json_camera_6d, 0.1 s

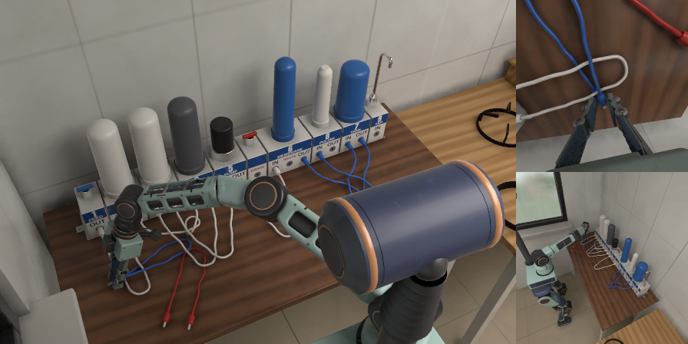R -387 288 1448, -29 77 58, 52 63 -58, 25. Base. Camera 1298, -1 -68 -74
{"arm": {"position": [-0.387, 0.288, 1.448], "rotation": [0.803, -0.137, 0.581, 0.524, 0.628, -0.575], "gripper": 0.025}, "base": [0.000, 0.000, 0.000]}

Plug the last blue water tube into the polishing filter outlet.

{"arm": {"position": [-0.383, 0.286, 1.449], "rotation": [0.800, -0.132, 0.586, 0.524, 0.631, -0.572], "gripper": 0.025}, "base": [0.000, 0.000, 0.000]}
